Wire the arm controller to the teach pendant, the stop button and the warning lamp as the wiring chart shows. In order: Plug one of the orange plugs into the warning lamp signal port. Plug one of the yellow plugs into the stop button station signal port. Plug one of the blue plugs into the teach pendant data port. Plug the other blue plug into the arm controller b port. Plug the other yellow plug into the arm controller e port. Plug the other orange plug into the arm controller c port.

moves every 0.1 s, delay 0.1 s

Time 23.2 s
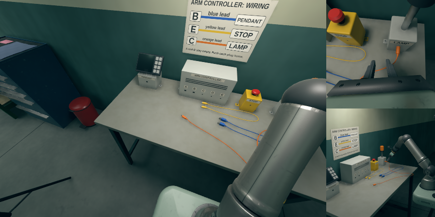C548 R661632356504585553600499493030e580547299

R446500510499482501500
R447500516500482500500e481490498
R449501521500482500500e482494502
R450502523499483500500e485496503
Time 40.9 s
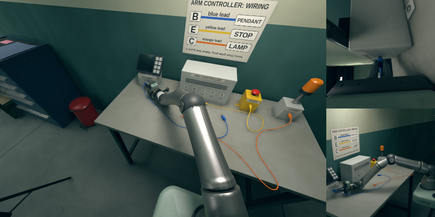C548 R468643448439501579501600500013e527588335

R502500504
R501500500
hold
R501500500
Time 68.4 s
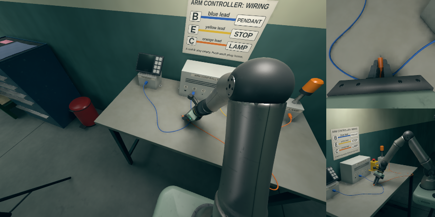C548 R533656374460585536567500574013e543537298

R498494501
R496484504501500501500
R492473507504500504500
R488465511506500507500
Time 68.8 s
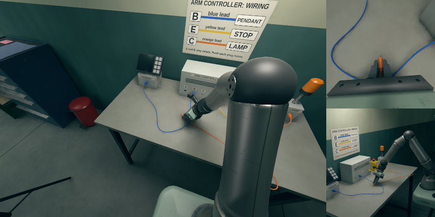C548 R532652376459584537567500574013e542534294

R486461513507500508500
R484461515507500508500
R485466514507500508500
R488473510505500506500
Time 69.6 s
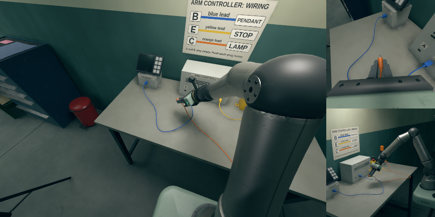C548 R523629384447570548567500574013e544530287

hold
R507502502499505500500e496500499
R514503504498510499500
R519503505497514499500
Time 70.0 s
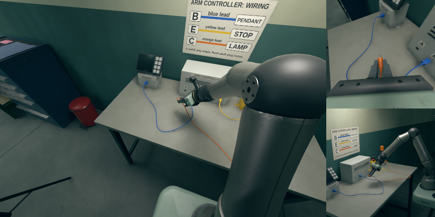C548 R526629385451571551572501569013e543530286

R524503507497518499500
R526504508497519499500
R526504507496518498500
R526504507496518498500
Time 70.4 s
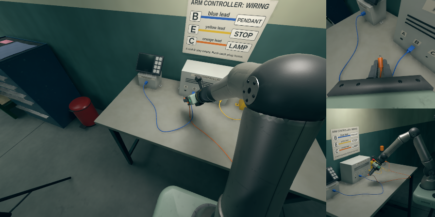C548 R537631388467574558589503546013e542530285

R525503508496519499500
R526504508496519499500
R525505508496518499500
R524506509496518499500
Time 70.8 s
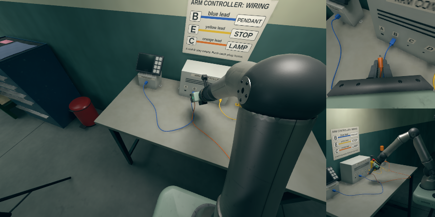C548 R548633391485578560598504519013e540530287

R524506510496518498500
R523508511496518498500
R521510513497519499500
R517513515497519499500
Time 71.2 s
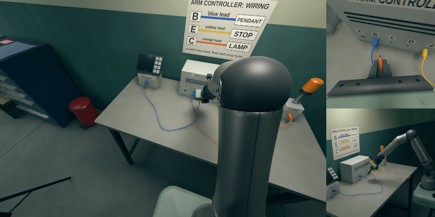C548 R558636396503582557600503491013e532535294

R513514516496518499500
R508514516497516499500e462528524
R505511513498513499500e468526520
R503507508499508499500e481517512
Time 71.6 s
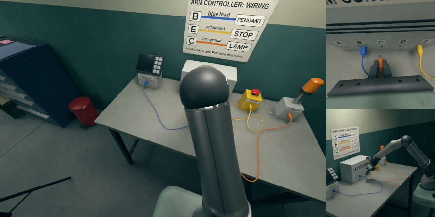C548 R563642403517584551595500468013e517546304

R502504504499504499500e491509506
hold
R500500501
hold
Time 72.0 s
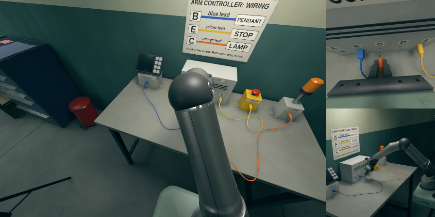C548 R563643404520585549593499464013e515548306

R500500500
R500500500
R503500504
R505500508500501501500
R505500509
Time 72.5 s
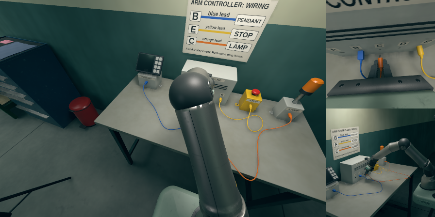C548 R564643406519585549593500464013e515549307

R504500508500500500500
R503500507
R502500507
R503499508
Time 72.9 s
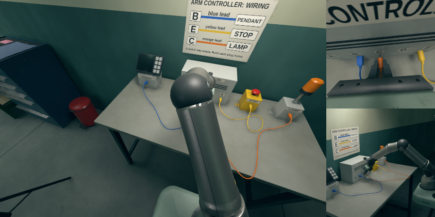C548 R566643409519585549593500464013e516551309

R504500510
R504500511
R504500510
R501500503
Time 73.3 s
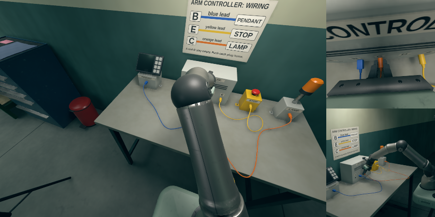C548 R567643411519586548593500464013e517553312

R500500500
R500500499
hold
hold
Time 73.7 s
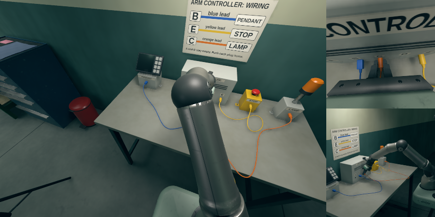C548 R566643411519585549593500464013e517552311

R500500499500500500517
hold
hold
hold
R499495497
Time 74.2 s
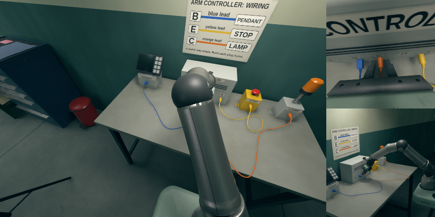C548 R566643410519585549593500464030e517552310

R497485491
R494475484
R491468479e490480474
R490466475e489479469
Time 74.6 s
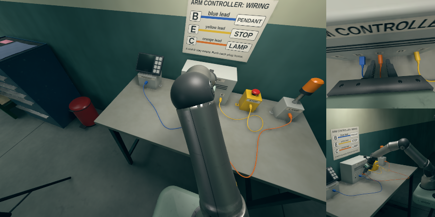C548 R565635405519585550593500464030e514545302

R490466473e491479467
R490466472500500500540
R490466472
R491471476
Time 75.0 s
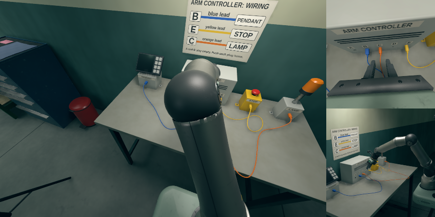C548 R560620393519585550593500464048e511536286

R493478481
R496486489
R499494495
hold
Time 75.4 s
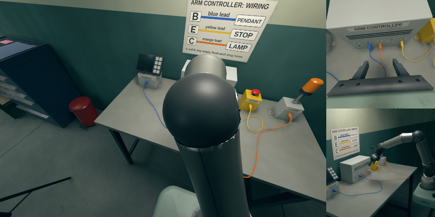C548 R557611386519585550593500464070e511533279

hold
hold
hold
hold
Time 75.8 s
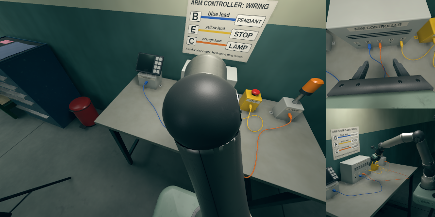C548 R557611386519585550593500464070e511533279

hold
hold
hold
hold
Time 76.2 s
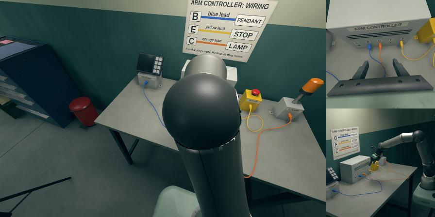C548 R557611386519585550593500464070e511533279

done
